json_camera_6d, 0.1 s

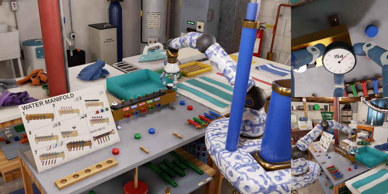R 154 -71 1877, -2 91 41, 99 7 -12, 46, tips 0 -31 146, 27 15 146, -27 15 147. Base. Camera 856, 2 -91 -41
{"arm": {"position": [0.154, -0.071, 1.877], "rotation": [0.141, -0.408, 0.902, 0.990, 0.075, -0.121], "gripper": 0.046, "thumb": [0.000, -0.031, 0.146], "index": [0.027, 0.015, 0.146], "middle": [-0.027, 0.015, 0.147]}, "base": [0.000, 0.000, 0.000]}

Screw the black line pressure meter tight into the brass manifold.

{"arm": {"position": [0.155, -0.072, 1.877], "rotation": [0.252, -0.398, 0.882, 0.968, 0.121, -0.222], "gripper": 0.031, "thumb": [0.000, -0.022, 0.142], "index": [0.012, 0.009, 0.141], "middle": [-0.012, 0.009, 0.141]}, "base": [0.000, 0.000, 0.000]}
